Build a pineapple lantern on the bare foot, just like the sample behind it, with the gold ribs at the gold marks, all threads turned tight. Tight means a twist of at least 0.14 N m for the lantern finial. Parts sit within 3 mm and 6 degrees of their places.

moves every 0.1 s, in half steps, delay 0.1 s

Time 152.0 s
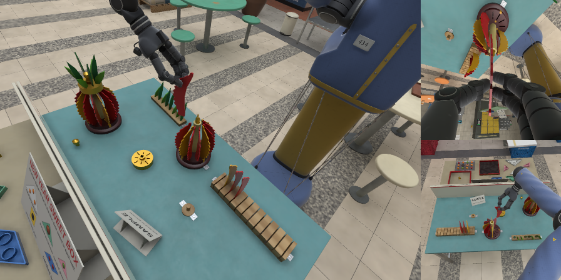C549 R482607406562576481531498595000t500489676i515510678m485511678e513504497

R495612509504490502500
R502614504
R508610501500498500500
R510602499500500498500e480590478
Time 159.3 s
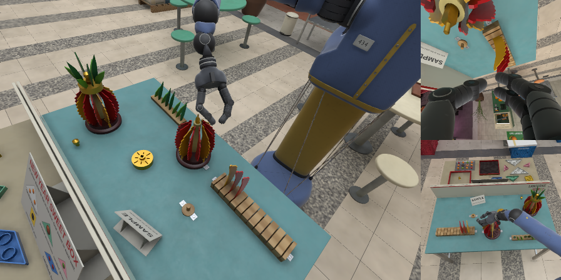C549 R524626381517567428598486510013t500482676i515517678m485517678e512554551

R585498457492562495500
R579506460492556495500
R573508462494550497500
R568510465496548498500e473520378
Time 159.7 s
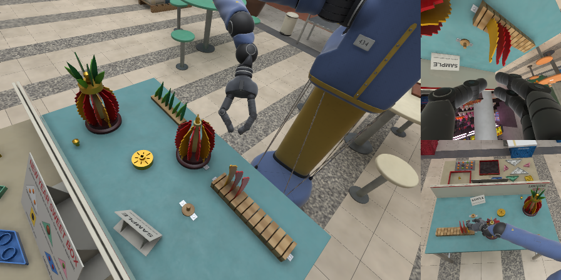C549 R538626373491564424595482473013t500482676i515517678m485517678e509556541

R560536468496542500500e479540379
R545574475496532500500e489560402
R528600485498518500500e500572450
R511610495e506578499
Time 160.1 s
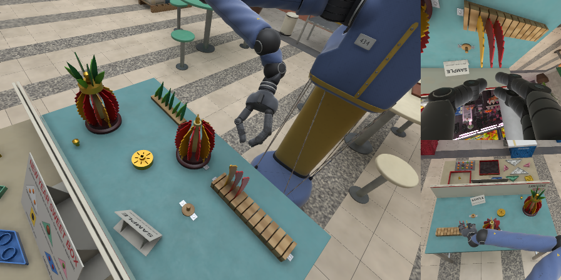C549 R549638366469562428582479446013t500482676i515517678m485517678e505567515

R497588494e510564517
R487570489e512560519
R491544487e510548517
R497518494
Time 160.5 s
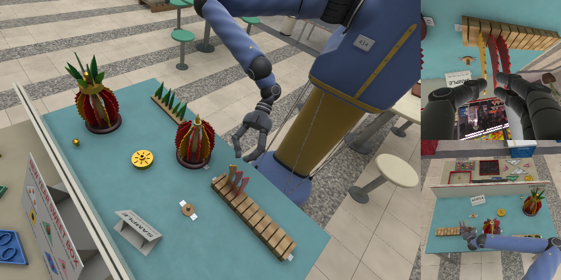C549 R548654365467562429581480445013t500482676i515517678m485517678e506576515

R500500498498500502500
hold
R504500500500500500500
hold
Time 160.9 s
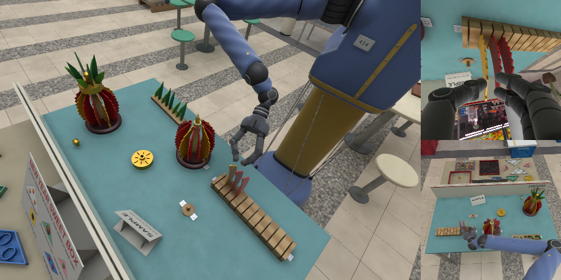C549 R547657364467561428581480445013t500482676i515517678m485517678e507580517

hold
hold
hold
R497508494
R489520489
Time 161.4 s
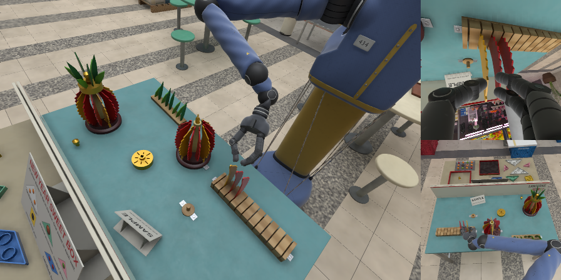C549 R547657364467561428581479445013t500482676i515517678m485517678e507580517

R487520489
R489514491
R491510491
R493508491
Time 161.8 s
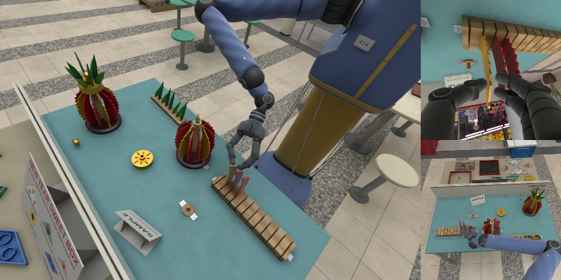C549 R544661362467561428581479445013t500482676i515517678m485517678e507582516

R497504494
hold
hold
hold
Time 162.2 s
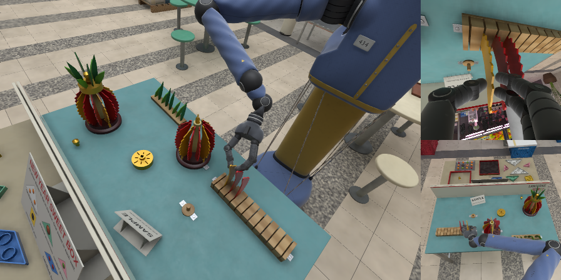C549 R542663360467561428581479445013t500482676i515517678m485517678e508583516

Rt500504500i500495500m500495500
hold
Rt500504500i500495500m500495500
Rt500504500i500495500m500495500
Rt500504500i500495500m500495500
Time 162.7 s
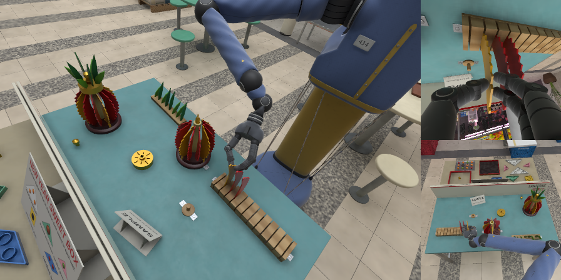C549 R542663360467561428581479445003t500486676i515511678m485511678e508583516

Rt500499500i500495500m500498500
Rt500503498i500497498m500497498
Rt500508496i500495497m500494497
Rt500512495i500493496m500492496
hold
R504492500504504502500i500492497
R508486499509512507500m500492497e492478445
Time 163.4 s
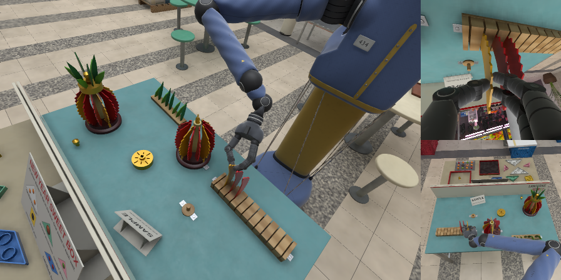C549 R542663360467562429581480445000t500488676i515510678m485510678e507583514

R509482495513518511500e489460402
R509476493513520511500e491452380
R507470495513518510500e498450375
R502460498511516509500e503450382
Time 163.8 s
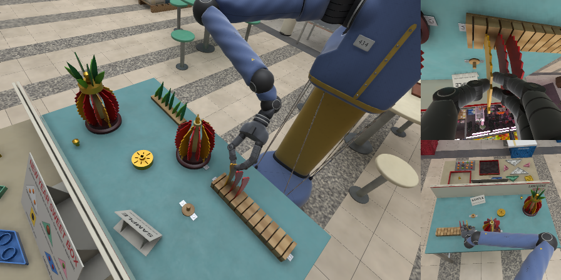C549 R543660360455564437575489435000t500488676i515510678m485510678e506574493

R495442506507506507500e502462448
R489424513504496504500
R479420526502486502500
R472424531502476500500
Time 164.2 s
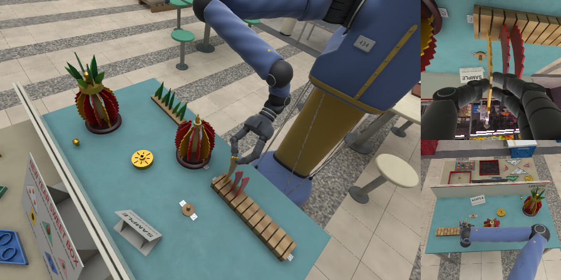C549 R541647362452564440575494434000t500488676i515509678m485509678e505566495

R470424533502472500500
R468416533500468500500
R468412535498464500500e516468661
R461402540498462500500e524466660
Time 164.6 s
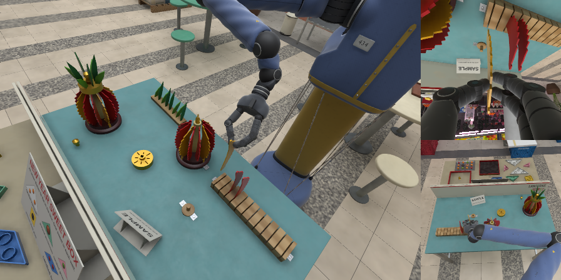C549 R536634368463565433585495448000t500488676i515509678m485509678e505561516

R457396545498458500500e533468655
R452392547498456500500
R452394547500456498500
R450396549500454498500
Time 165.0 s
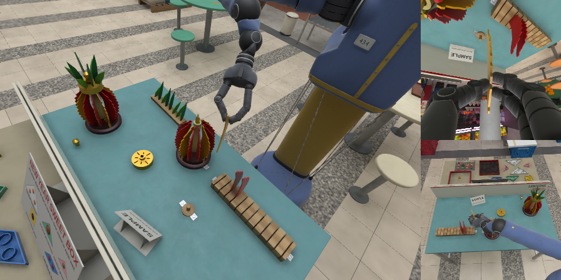C549 R525610378487565425598495479000t500488676i515509678m485509678e512552550

R444402554500450498500
R432416565500444500500
R422434572500438500500
R417458577500438498500e503486508
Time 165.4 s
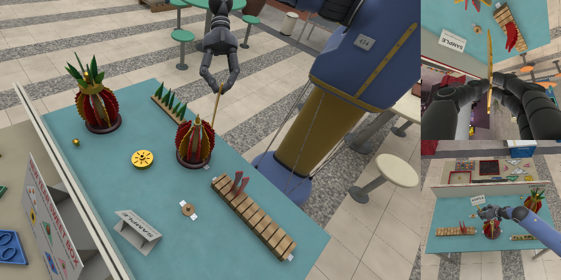C549 R515593389511565425599495510000t500488676i515509678m485509678e516549561

R417478577500440498500e492480483
R424498572500444498500e483478458
R435522563500448498500
R441544556502454500500
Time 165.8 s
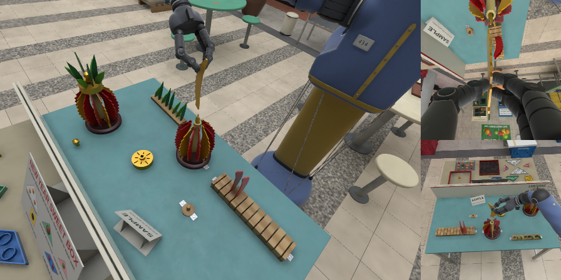C549 R496589408545564438584494555000t500488676i515509678m485509678e514545556

R457568542502466500500e478478429
R475590527502476500500e482488446
R488604515e490506465
R497608506502496502500
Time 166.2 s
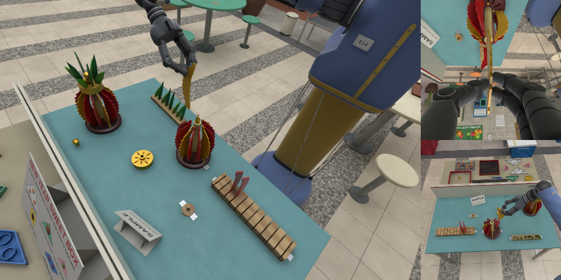C549 R488605416558564449569493572000t500488676i515509678m485509678e511543547

R504608502
R504606500
R504604498
R507598495
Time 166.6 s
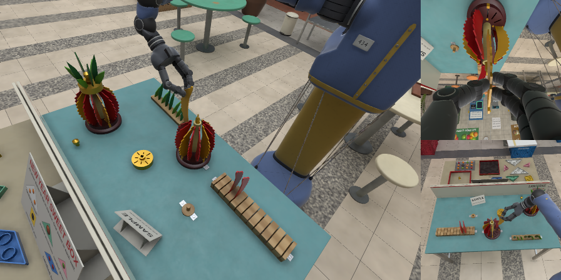C549 R488626416559564451569493572000t500488676i515509678m485509678e510549545

R513584491
R517572488e494526485
R518560486
R515546488
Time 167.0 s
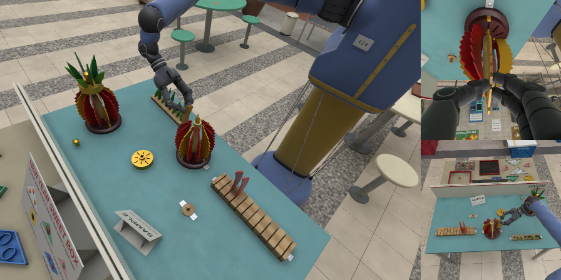C549 R489645414559564451568493573000t500488676i515509678m485509678e509555542

R511526493
hold
hold
hold
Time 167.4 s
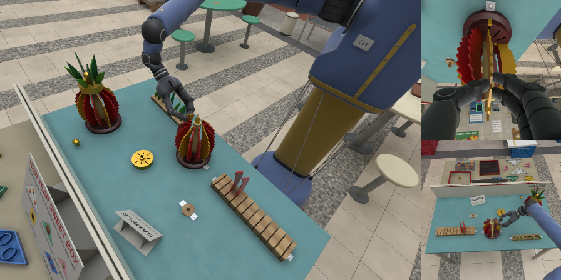C549 R491652413558565451569493572000t500488676i515509678m485509678e509558541

hold
R504500500500498500500
R506504503500494500500
R506504503
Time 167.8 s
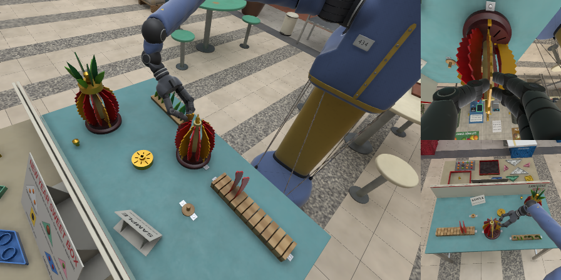C549 R491653413559565451568493573000t500488676i515509678m485509678e509558540

R504502500
R504502500
R504500500
R504500500
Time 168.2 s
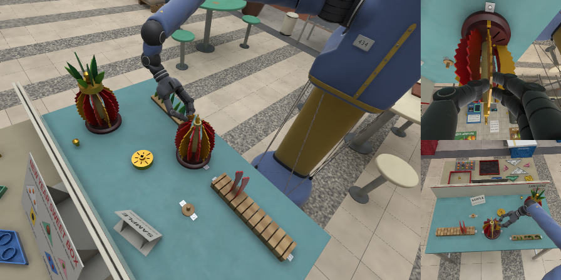C549 R491654413559565452567493574000t500488676i515509678m485509678e509558540

R502502500
R502502500
R502502500
R504500500
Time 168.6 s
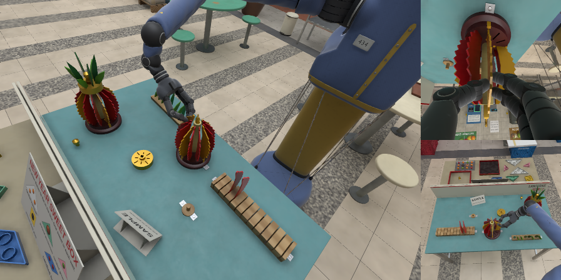C549 R491655413559565452567493574000t500488676i515509678m485509678e509559539

hold
hold
hold
R502502500
R502510500500500498500
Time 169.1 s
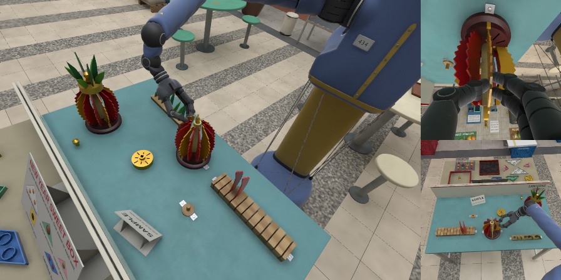C549 R491656413559565452567493574000t500488676i515509678m485509678e509559539

R502512500
R502512498
R502510498
R504506500
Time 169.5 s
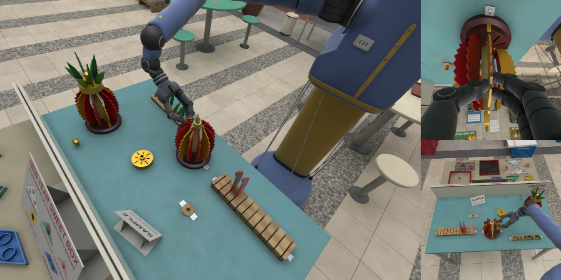C549 R491659413560564452567493574000t500488676i515509678m485509678e508560537

R504502500500500500500
hold
hold
R502498500t500496500i500504500m500504500
Rt500494500
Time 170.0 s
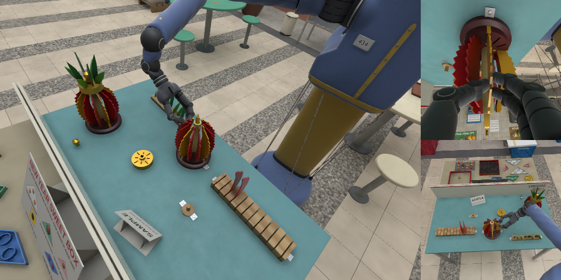C549 R491660413560564452567492574000t500488676i515509678m485509678e508561537

hold
Rt500497500i500504500m500504500
Rt500501500i500502500m500502500
hold
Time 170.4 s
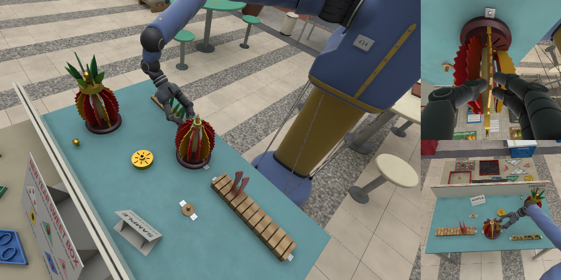C549 R491660413560564452567492574009t500482676i515513678m485513677e508561537

Rt500502501
Rm500500501
hold
hold
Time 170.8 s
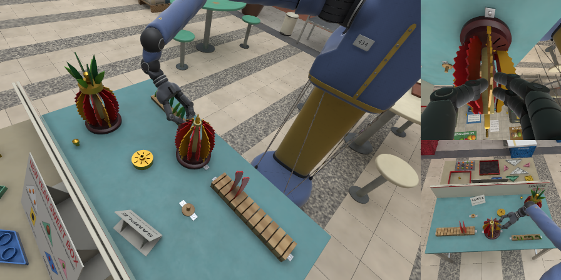C549 R491660413560564452567492574008t500484676i515515678m485515678e508561537

hold
hold
hold
hold
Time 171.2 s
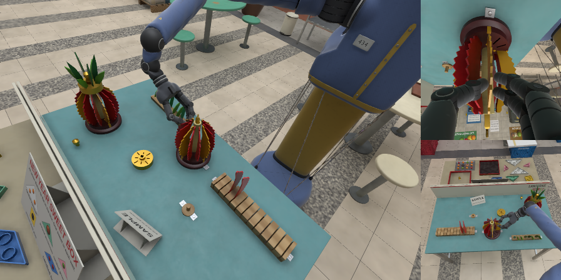C549 R491660413560564452567492574008t500484677i515515678m485515678e508561537

R495484511t500493500i500507501m500507500
R483472522t500492500i500508501m500508500
R477464530
R479464528
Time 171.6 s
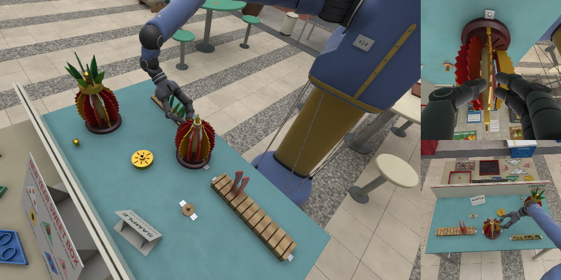C549 R489657415560564452567493574017t500479677i515519678m485519678e508559539

R481466526
R483472522
R490480513
hold
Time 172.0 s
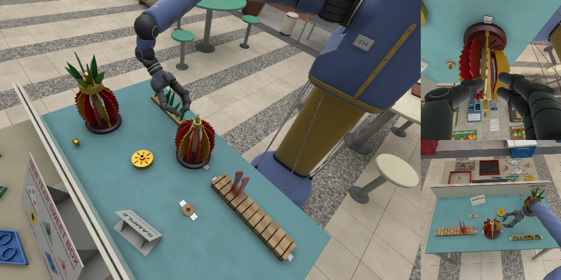C549 R484651421560564452567493574024t500476677i515522679m485522678e509556541

R504496500
hold
hold
R506498497 B500500499
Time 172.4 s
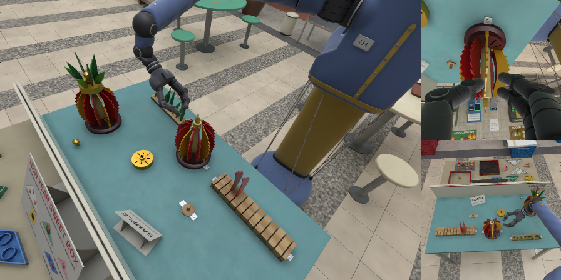C549 R483650422560564452567493574024t500476677i515522679m485522678e509556541

R507498491500498500500 B501500497
R510496485 B502501495
R510496481500496500500 B502501493
R515498477500496500500 B502501490
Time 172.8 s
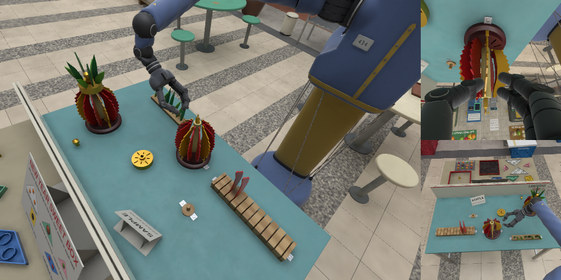C549 R483650421561564452567492574024t500476677i515522679m485522678e509556540

R517496472500496500500e494494465 B503501488
R518496468500494500500e491494457 B504501487
R519496460500494500500 B505501485
R521500456500494500500 B505501482
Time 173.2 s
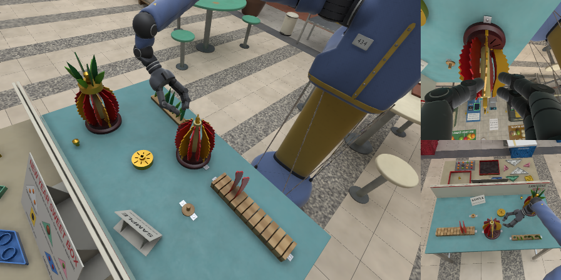C549 R484650421561564452566492574024t500476677i515522679m485522678e509554539

R523496454500492500500 B505501481
R525496453500492502500 B506502480
R528496447500492502500 B506502479
R528496445500492500500 B506502478
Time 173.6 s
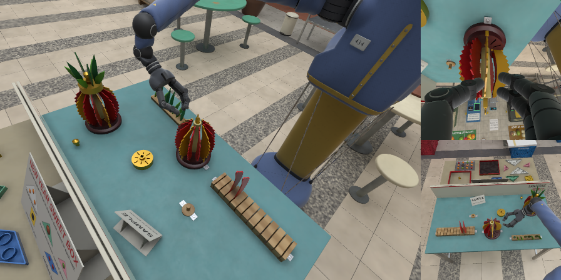C549 R483650421560564452567492574024t500476677i515522679m485522678e509555540

R529496443500490500500 B507502477
R529496443500490500500 B507502476
R529496441500490500500 B507502476
R531496441500492500500 B507502476
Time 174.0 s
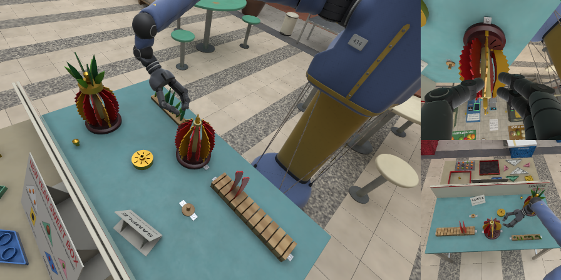C549 R483650421561564453566492575024t500476677i515522679m485522678e509555538

R531496439500492500500 B507501475
R531496441500490500500 B507501476
R529496443500490500500 B507502477
R527498443500492502500 B507502477
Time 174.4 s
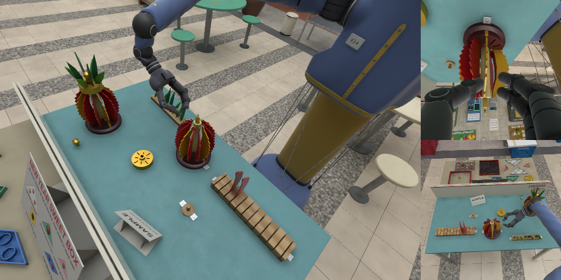C549 R483650421561564453566492574024t500476677i515522679m485522678e510555538

R529498443500492502500 B507502477
R528496447500492500500 B506502478
R525496453500492500500 B506502480
R523496454500492500500e488494446 B506501481
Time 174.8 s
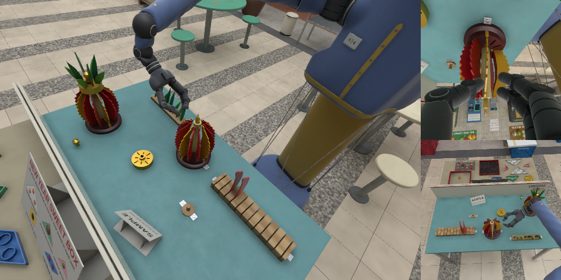C549 R483650421560564452567492574024t500476677i515522679m485522678e510555538

R521498456500492500500e490494449 B505501482
R518496462500494500500e493498455 B504501484
R520496466500496500500 B504501486
R517496470500496500500 B504501488
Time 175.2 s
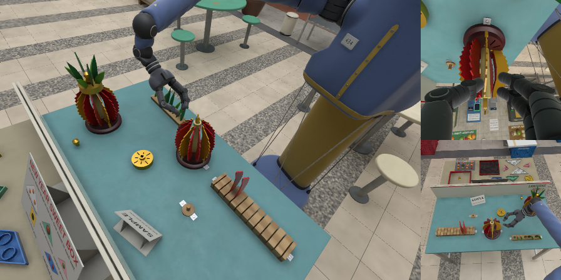C549 R483650422561564452567492574024t500476677i515522679m485522678e511554538

R515502477500496500500 B503501490
R510496481 B502501492
R508496487500498502500 B501501495
R507496491 B501500497
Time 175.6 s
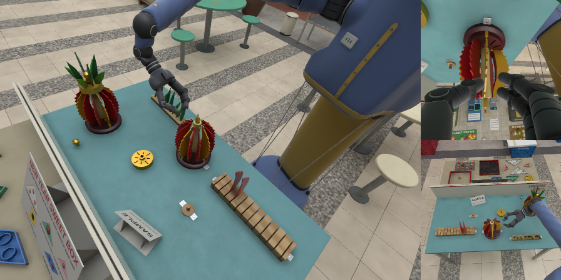C549 R483650422560564452567492574024t500476677i515522679m485522678e511554538

hold
hold
hold
hold
R504464498t500505500i500494500m500494500
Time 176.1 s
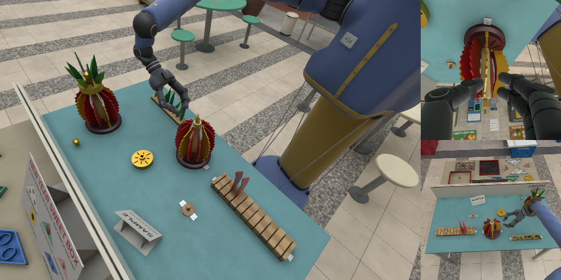C549 R483650422560564452567492574024t500476677i515522679m485522678e511554538

R506430497500502500500t500503499i500496499m500497499
R520406486500510500500t500503500i500496500m500496500
R539402472500520498500t500503499i500497499m500497499
R561418457500534496500t500507498i500494498m500494498
